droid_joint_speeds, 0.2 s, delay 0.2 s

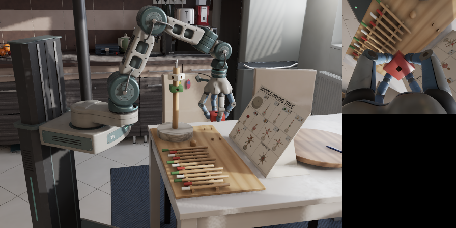R joints 4 -39 17 104 -1 59 7, 519 208 966, 1 0 -100, 88 47 1, 47, tips 0 -33 156, 33 0 156, 0 32 156, -33 0 156. Torso joints 582. Base. Camera 816 -1087 1439, -34 88 -34, 93 36 1

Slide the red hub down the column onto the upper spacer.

[-0.32, -0.11, -0.40, -0.14, -0.07, 0.53, 0.43, 0.80, 0.000, 0.000, 0.000, 0.000, 0.000, 0.000, 0.000, 0.000, 0.000, 0.000, 0.000, 0.000, 0.000, 0.000, 0.000, 0.00]
